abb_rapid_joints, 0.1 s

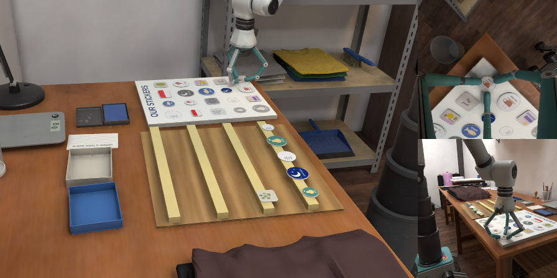R joints 33 93 -80 115 67 -46 -72, 295 -546 -3, 0 0 -100, -24 97 0, 28, tips 0 -19 166, 19 10 167, -18 10 167. Torso joints 412. Base. Camera 820 834 636, -26 -83 -50, -96 27 6
MoveAbsJ [32.9,93.4,-80.5,115.4,67.1,-46.2,-72.1], vmax, fine, tool0;
g_MoveTo 28.4;
Set_thumb [0.0,-19.5,166.1];
Set_index [18.8,10.1,167.3];
Set_middle [-18.4,10.1,166.8];
Set_torso [411.8];
Set_base [0.0,0.0,0.0];

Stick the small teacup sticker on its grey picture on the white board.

MoveAbsJ [32.8,93.2,-80.6,115.3,66.8,-46.1,-71.9], vmax, fine, tool0;
g_MoveTo 13.5;
Set_thumb [0.0,-10.7,162.0];
Set_index [5.8,3.1,161.1];
Set_middle [-6.5,3.9,160.8];
Set_base [0.1,-0.1,0.0];
